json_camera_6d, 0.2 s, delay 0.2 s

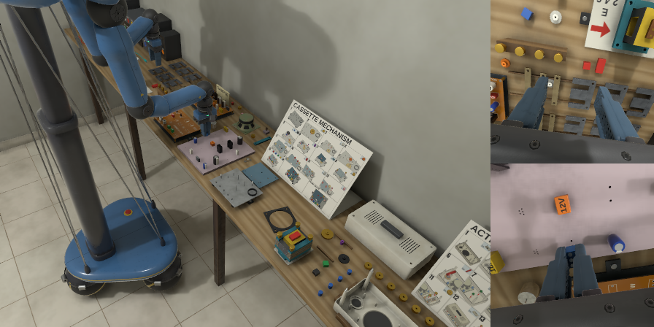R -182 -144 1730, -4 75 66, -81 36 -46, 11. L -464 -533 1941, -5 76 65, -57 -55 60, 60. Base. Camera 1068, 4 -76 -65
{"right": {"position": [-0.182, -0.144, 1.730], "rotation": [0.585, 0.552, -0.595, -0.810, 0.361, -0.462], "gripper": 0.011}, "left": {"position": [-0.464, -0.533, 1.941], "rotation": [-0.818, 0.346, -0.460, -0.573, -0.555, 0.603], "gripper": 0.060}, "base": [0.000, 0.000, 0.000]}

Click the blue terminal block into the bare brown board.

{"right": {"position": [-0.219, -0.159, 1.718], "rotation": [0.585, 0.551, -0.595, -0.810, 0.359, -0.464], "gripper": 0.000}, "left": {"position": [-0.464, -0.533, 1.941], "rotation": [-0.818, 0.346, -0.460, -0.573, -0.555, 0.603], "gripper": 0.060}, "base": [0.000, 0.000, 0.000]}
